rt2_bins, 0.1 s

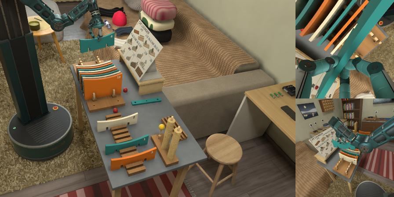R 311 392 1102, 3 -1 -100, -98 18 -3, 5, tips 0 -19 153, 6 3 149, -6 3 151. Base. Camera 1610 -594 2014, -46 59 -66, 71 69 11

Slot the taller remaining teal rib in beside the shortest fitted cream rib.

0 128 128 128 128 128 128 241 128 128 128 128 128 128 128 128 128 122 128 129
